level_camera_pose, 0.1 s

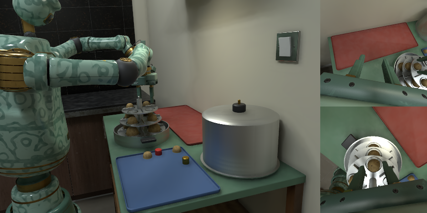R -79 238 1095, 0 100 0, 97 0 -23, 45. L -72 132 1323, 62 77 -13, -22 1 -98, 44. Base. Camera 399, -2 24 97, 100 6 0
R480560524500600500597500477045 L482533581562577487478501402044 B500500500

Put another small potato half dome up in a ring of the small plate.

R480550521
